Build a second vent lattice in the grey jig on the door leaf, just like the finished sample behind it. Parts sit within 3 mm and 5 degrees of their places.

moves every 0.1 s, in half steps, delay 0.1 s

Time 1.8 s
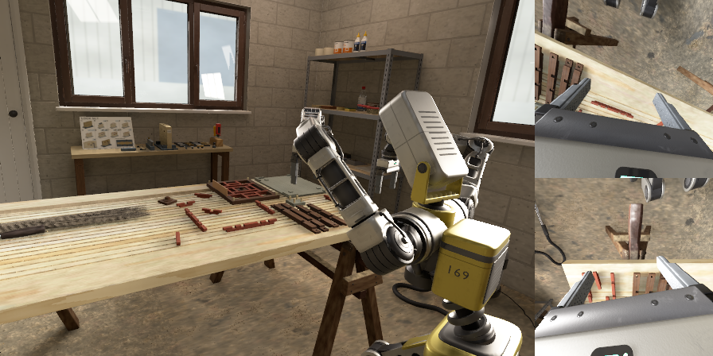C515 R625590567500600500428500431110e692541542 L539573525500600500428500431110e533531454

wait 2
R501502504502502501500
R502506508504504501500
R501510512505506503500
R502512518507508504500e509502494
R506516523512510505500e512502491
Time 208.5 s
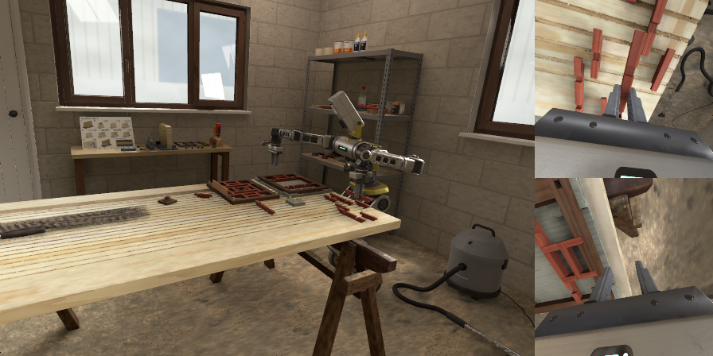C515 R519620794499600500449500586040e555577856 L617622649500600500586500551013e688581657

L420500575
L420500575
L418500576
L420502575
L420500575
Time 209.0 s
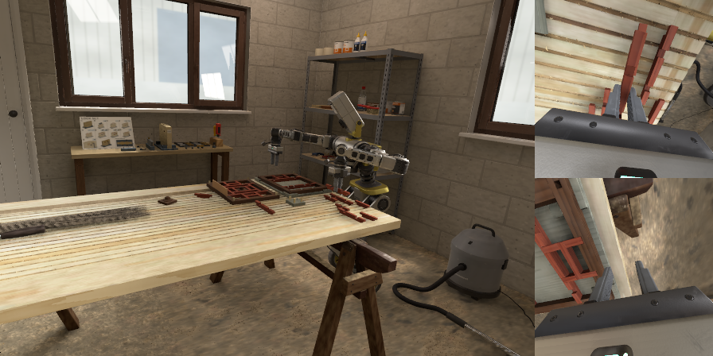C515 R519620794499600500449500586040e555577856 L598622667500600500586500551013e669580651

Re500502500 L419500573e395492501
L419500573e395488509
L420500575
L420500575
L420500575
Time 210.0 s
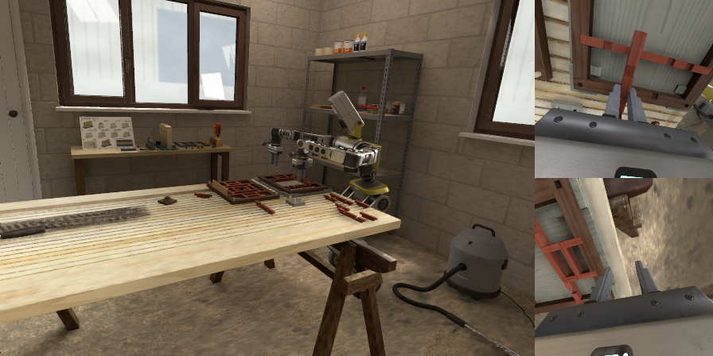C515 R519620794499600500449500586040e555577856 L551622710501600500586499551013e608578668

L419506573
L421512573
L425516570
L441518554
L461516534
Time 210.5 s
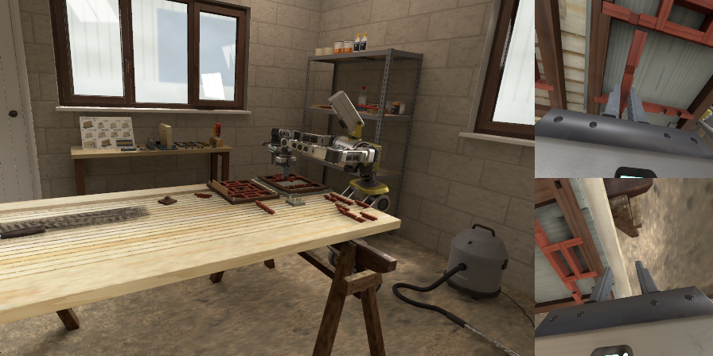C515 R519620794499600500449500586040e555577856 L533625727501600500586499551013e593578686

L479510515
hold
hold
hold
hold
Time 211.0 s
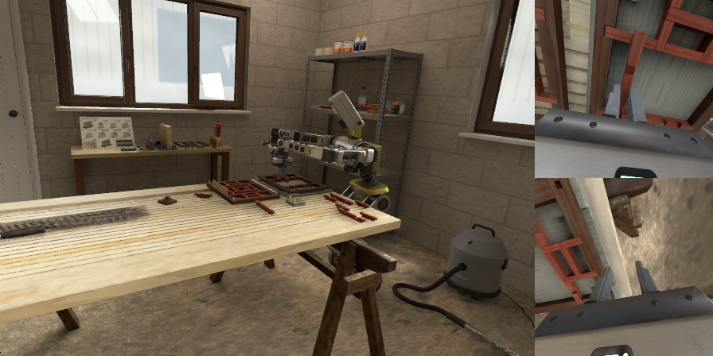C515 R519620794499600500449500586040e555577856 L529627731500600500586500551013e590579692

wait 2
L500512500
L500526500
L500530500500502500500
L500526500
L500522500
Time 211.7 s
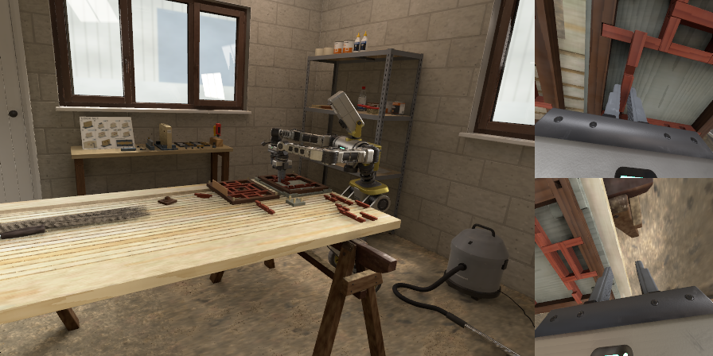C515 R519620794499600500449500586040e555577856 L529632731500600500586500550013e590581692

L500518500
L500516500
L500516500
hold
hold
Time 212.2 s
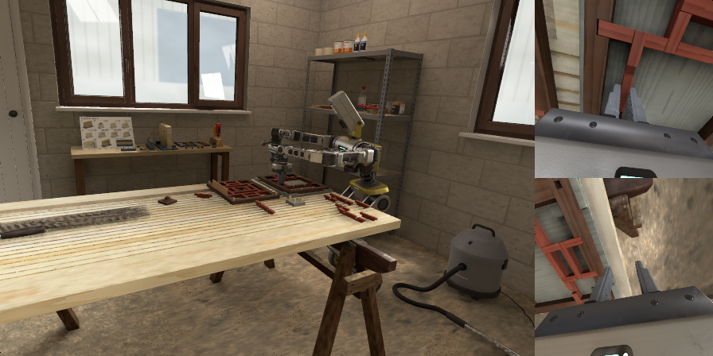C515 R519620794499600500449500586040e555577856 L529636731500600500586500551013e590584692

hold
L500502500500500500510
hold
hold
hold
L500488500
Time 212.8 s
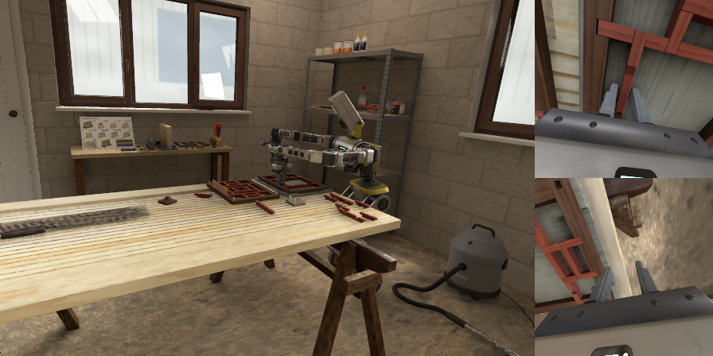C515 R519620794499600500449500586040e555577856 L529637731500600500586500551023e590584692

L500466500
L509446487
L527438469
L545446448500498500500
L557468432
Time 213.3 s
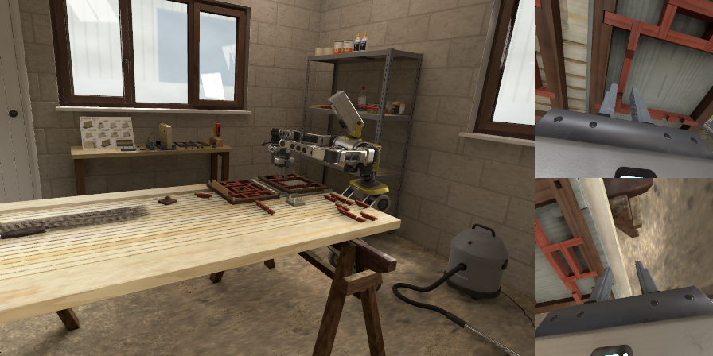C515 R519620794499600500449500586040e555577856 L533625726500600500586500551023e592579688

L564488425e559494422
L567498422e568494424
L567500422e573500428
L567502422500498498500
L565502422
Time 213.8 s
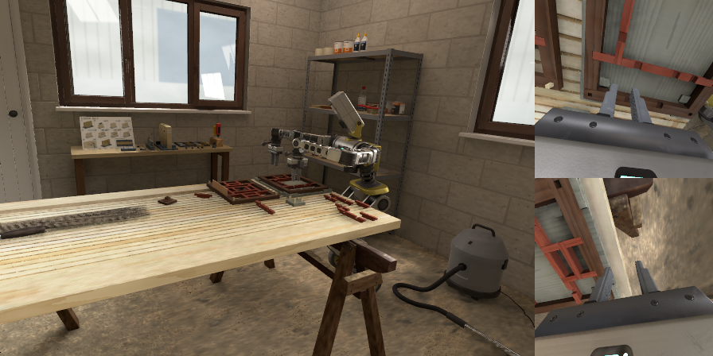C515 R519620794499600500449500586040e555577856 L550622706499600500586501551023e608577668

L565502422
L565500422502498500500
L567500422
L567500422
L565500422
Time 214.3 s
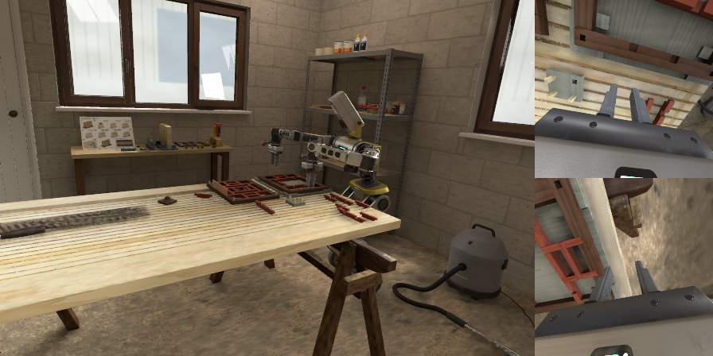C515 R519620794499600500449500586040e555577856 L568623685499600501585500553023e631579654

L565500422500498498500
L565500422
L566502424
L566504424
L565508422
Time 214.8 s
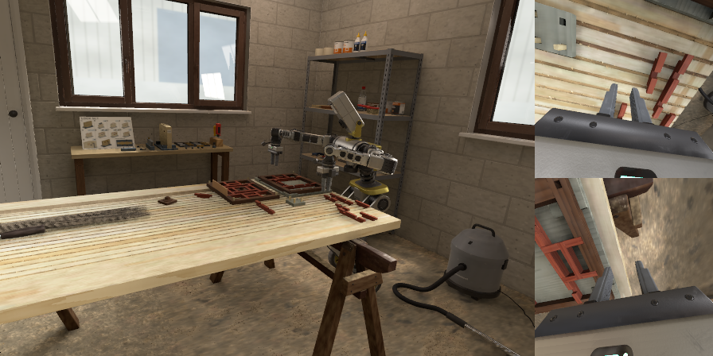C515 R519620794499600500449500586040e555577856 L586623664500600501584500553023e654580650

L564516425498498500500
L554518435
L538516454
L520512474
hold
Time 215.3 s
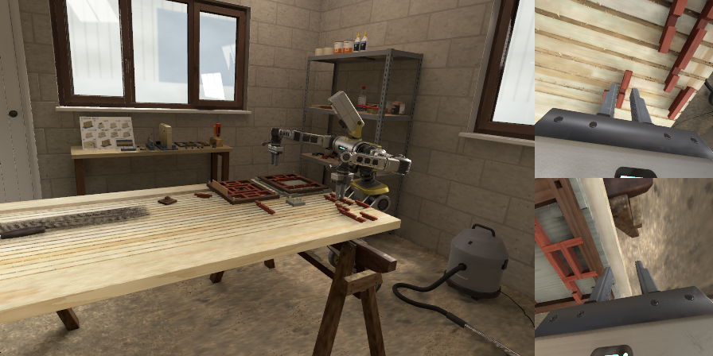C515 R519620794499600500449500586040e555577856 L600627647499600500584501554023e672581651

hold
L500500500
hold
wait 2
L508520490500504498500
L516542480500506498500
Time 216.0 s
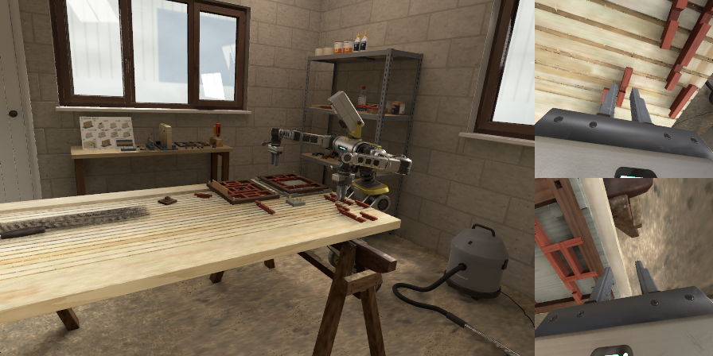C515 R519620794499600500449500586040e555577856 L601627647499600500584501554023e673581652

L515550484500506500500
L506544492
L501534498
L502524500
L500512500
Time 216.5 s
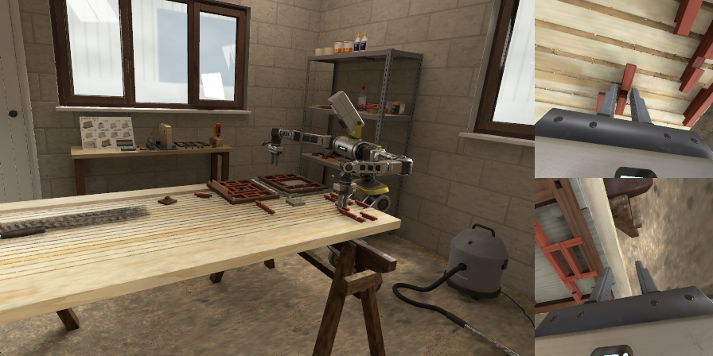C515 R519620794499600500449500586040e555577856 L603639644500600500586500551023e675581652

hold
hold
hold
L500498500500500500477
hold
L500500500
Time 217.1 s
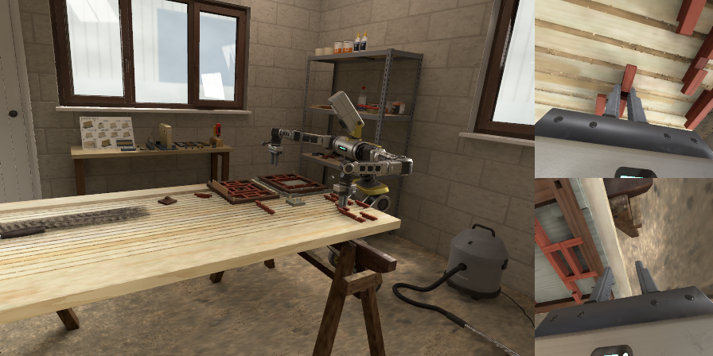C515 R519620794499600500449500586040e555577856 L603639644500600500586500551013e675581652

hold
L500486500
L500462500
L491440513
L475426533
L458436556
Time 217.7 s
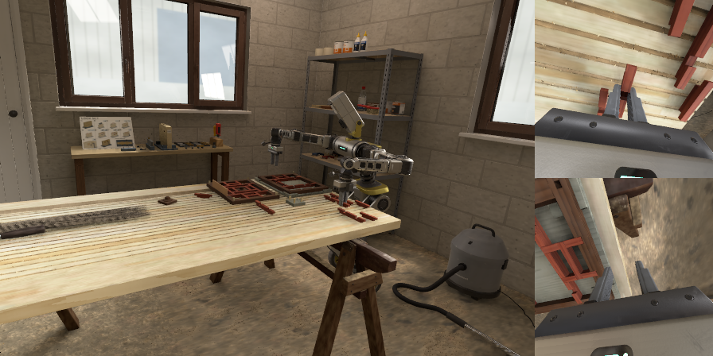C515 R519620794499600500449500586040e555577856 L603632645499600500586501551013e675581652

L444462576
Re502500500 L437484586e426492492
L433494587
L433498587
L433502589
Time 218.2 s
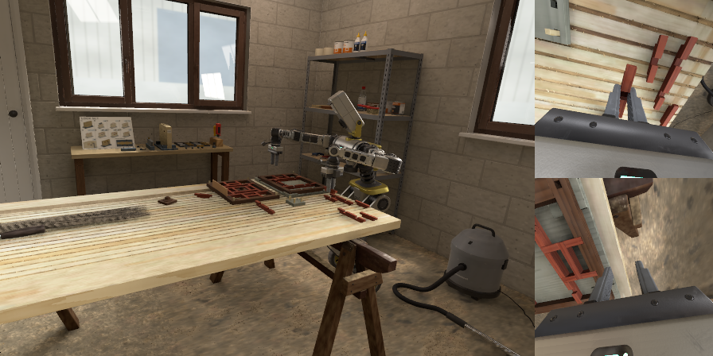C515 R519620794499600500449500586040e555577856 L588622664500600499586500551013e657580650

L433502589
L433502589e408494521
L433502589e408492527
L435502588500498500500e406492536
L435508586
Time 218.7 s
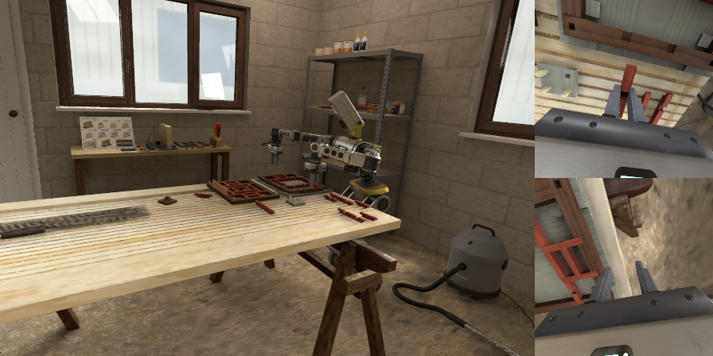C515 R519620794499600500449500586040e555577856 L568623690500600499586500551013e627579656

L435514586
L444518574
L460518553
L477512530
L491506513
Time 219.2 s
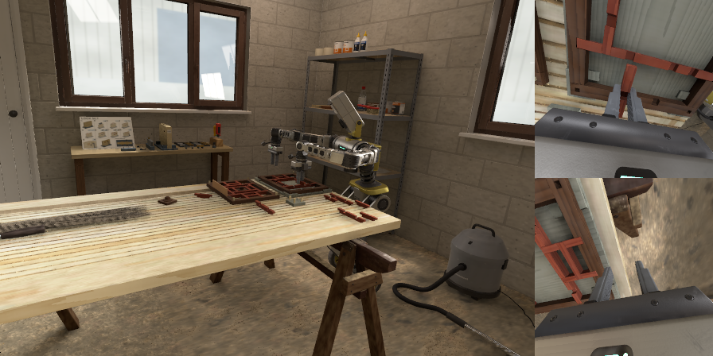C515 R519620794499600500449500586040e555577856 L554626708501600499586500552013e611580666

hold
hold
hold
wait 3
L500512498
L500526498
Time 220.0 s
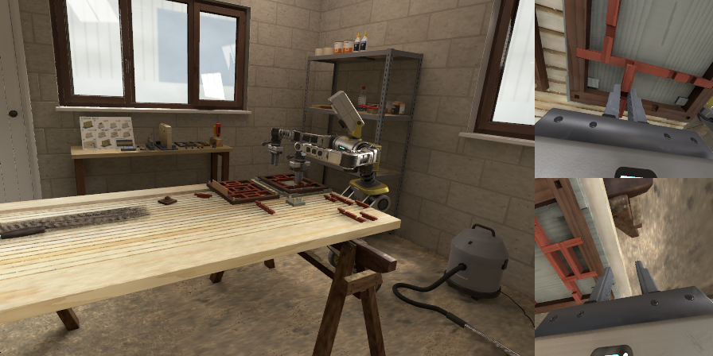C515 R519620794499600500449500586040e555577856 L553627710500600500586500552013e610580667

L500530500
L502526500500502502500
L500522500
L500518500
L500516500
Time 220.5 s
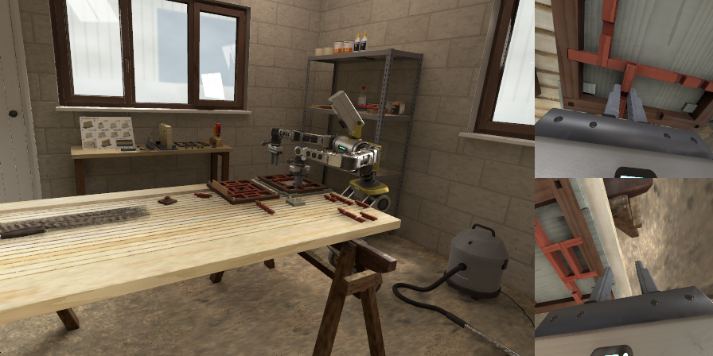C515 R519620794499600500449500586040e555577856 L553634710499600500586501551013e610583666

L500514500
L500510500
hold
hold
L500502500502500500511
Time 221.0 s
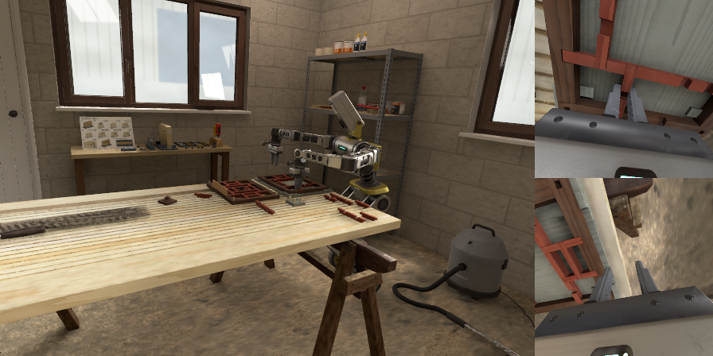C515 R519620794499600500449500586040e555577856 L553637710499600500586501551013e610584666

hold
hold
hold
L500488500
L500468500
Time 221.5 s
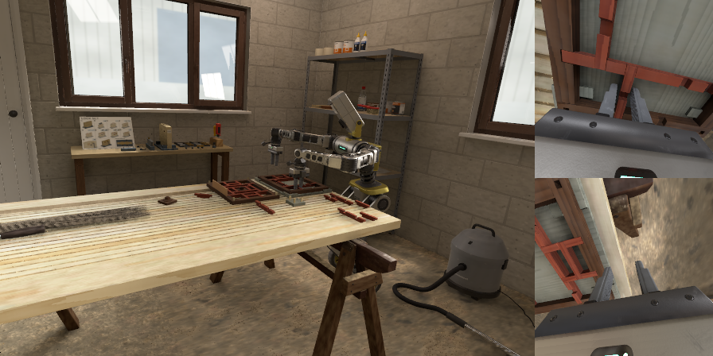C515 R519620794499600500449500586040e555577856 L553636710500600500586500551024e611584666

L496446491
L491430473
L484434450
L474454428
L468478413
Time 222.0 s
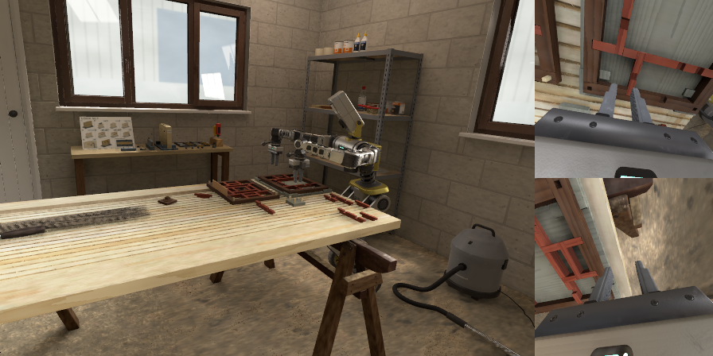C515 R519620794499600500449500586040e555577856 L550622702499600500586500551024e611579665

L469494409
L469500407
L467504407498500500500
L467510409
L468516411
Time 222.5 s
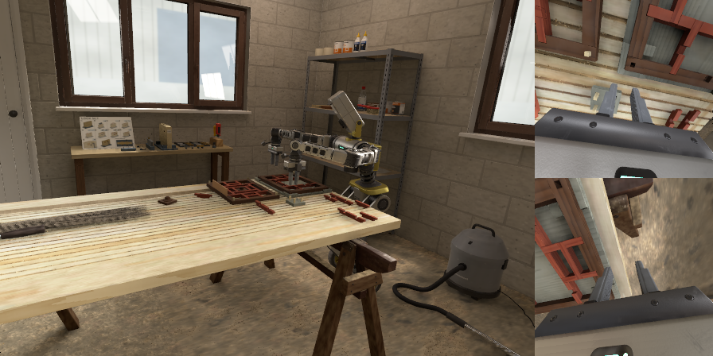C515 R519620794499600500449500586040e555577856 L541621675500600501586500551024e612577665

L473520424
L481518449
L489512472498500500500
hold
L498502499
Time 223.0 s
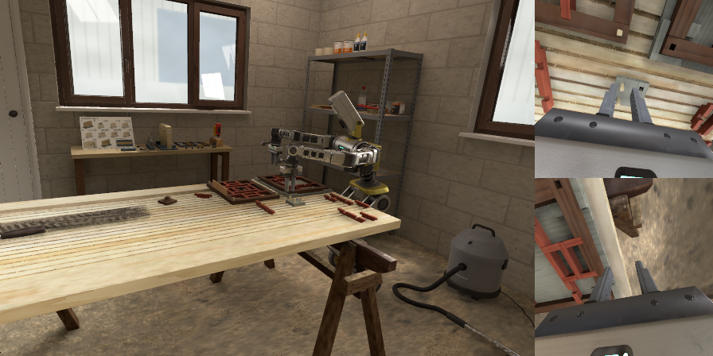C515 R519620794499600500449500586040e555577856 L537625662500600500586500551024e608578668

hold
L500500500
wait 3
L504508491
L510518483
L509532485
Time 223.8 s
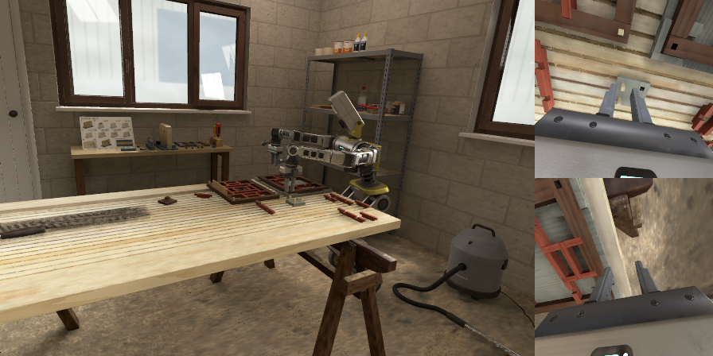C515 R519620794499600500449500586040e555577856 L537626661500600500586500551024e609579667

L503538495
L500532500
L500524500
hold
hold
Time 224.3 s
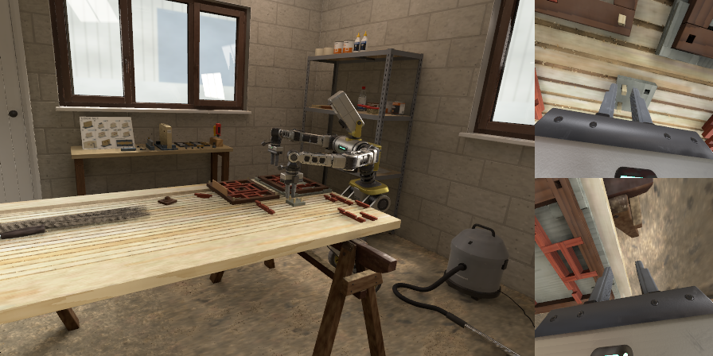C515 R519620794499600500449500586040e555577856 L538634660500600500586500551024e610582666

L500500500
hold
L500500500500500500476
hold
hold
hold
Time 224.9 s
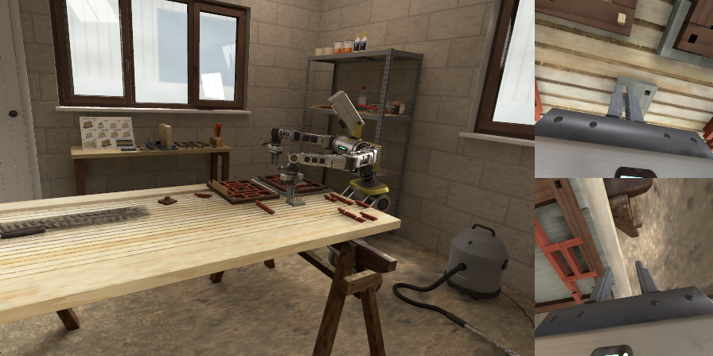C515 R519620794499600500449500586040e555577856 L538634660500600500586500551007e610582666

L500496500
L500478500
L500456502
L502436518
L503430538
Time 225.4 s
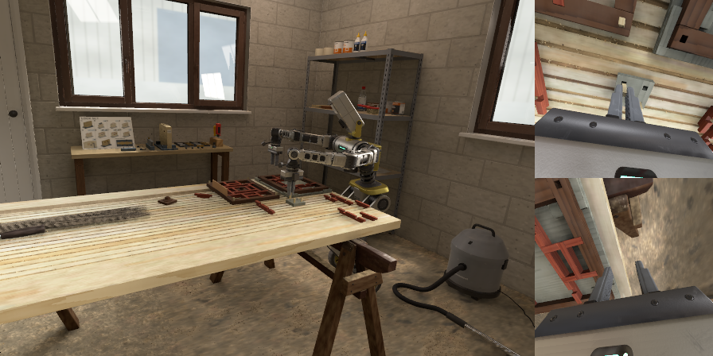C515 R519620794499600500449500586040e555577856 L538627660500600500586500551007e610580666

L504450565
L505482587e499486502
Re500496500 L507508597e495498503
L506518591
L505520569
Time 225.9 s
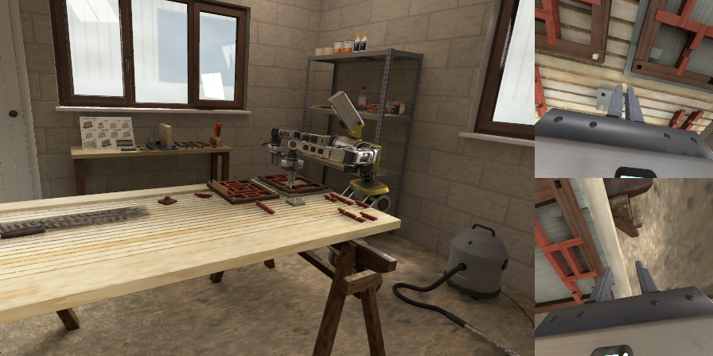C515 R519620794499600500449500586040e555577856 L539620681500600499586501551007e610576667

L504518542
L503512520
hold
hold
hold
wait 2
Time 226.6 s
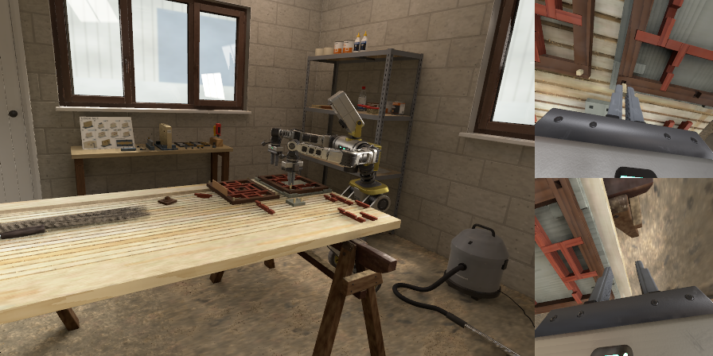C515 R519620794499600500449500586040e555577856 L540623689500600500586500551007e608578668

hold
L500506498
L500514500
L500518500
L500518500
L500516500
L500512500
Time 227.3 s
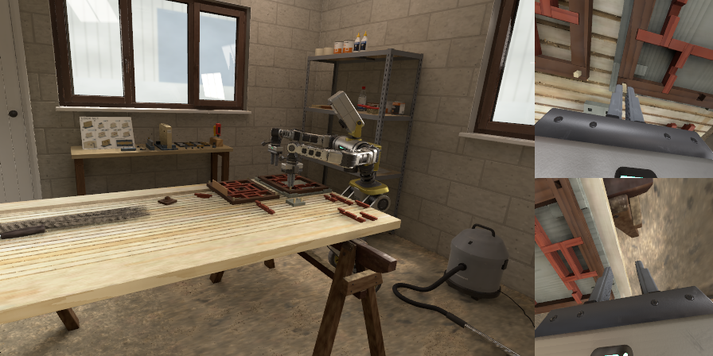C515 R519620794499600500449500586040e555577856 L540626689500600500586500551007e609579667

hold
hold
hold
L500508500
L500518500
L500520500
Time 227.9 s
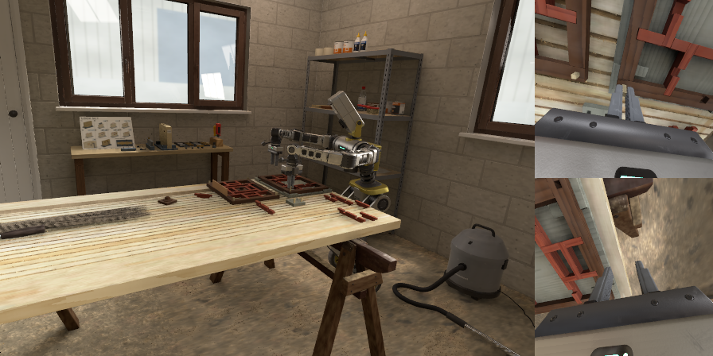C515 R519620794499600500449500586040e555577856 L540629689500600500586500551007e609580667

L500514500
L498508500
hold
hold
L500502500500500500517
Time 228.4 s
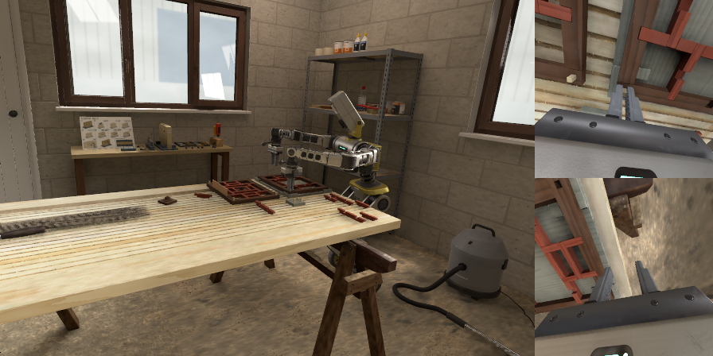C515 R519620794499600500449500586040e555577856 L540632689500600500586500551007e609581667

hold
L500500500
hold
L500494500
L500476500
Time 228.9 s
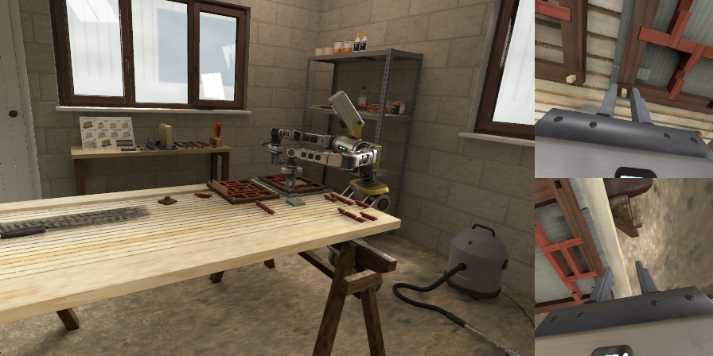C515 R519620794499600500449500586040e555577856 L540632689500600500586500551024e609581667

L501456494
L502446465
L502452432
L505472410
L504494400
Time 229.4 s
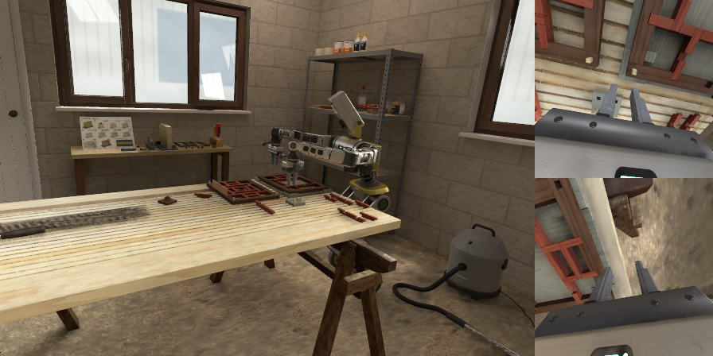C515 R519620794499600500449500586040e555577856 L540621679500600500586500551024e610577666

L505510396
L505520404
L503522427
L501516454
L501508479
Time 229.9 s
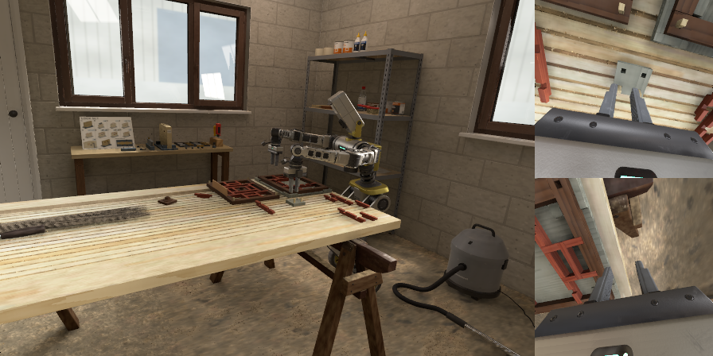C515 R519620794499600500449500586040e555577856 L542624655500600500586500551024e613578664

hold
hold
hold
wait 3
L504508491
L508518484
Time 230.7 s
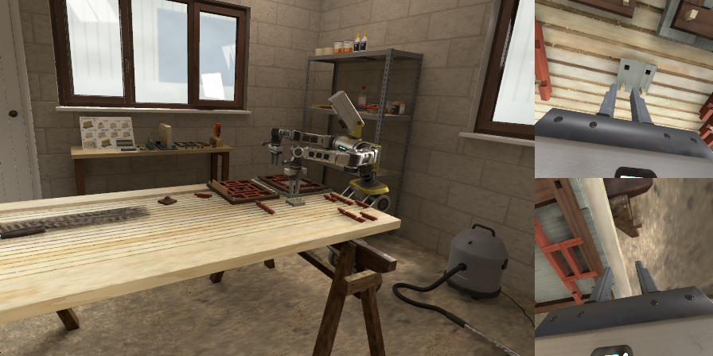C515 R519620794499600500449500586040e555577856 L542625653500600500586500551024e613578664

L509530485
L502538493
L501534498
L500524500
L500512500
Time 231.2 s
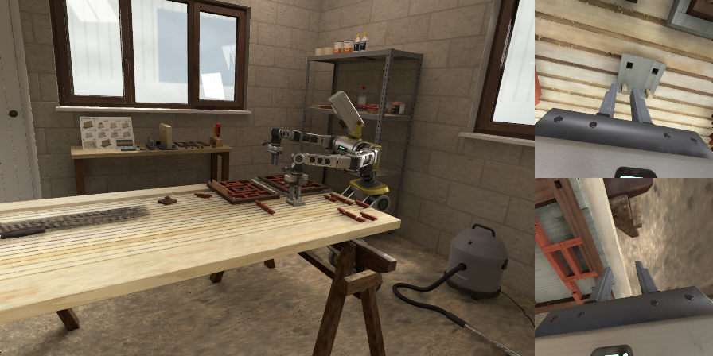C515 R519620794499600500449500586040e555577856 L543633651500600500586500551024e614581663

hold
hold
hold
L500500500500500500476
hold
hold
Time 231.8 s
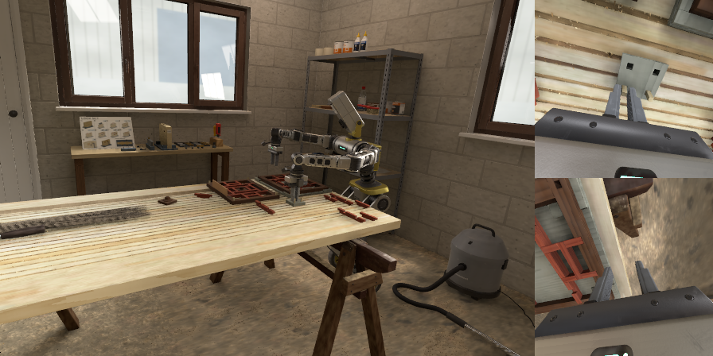C515 R519620794499600500449500586040e555577856 L543634651500600500586500551007e614582663

hold
L500488500
L500466500
L507444511
L519430526
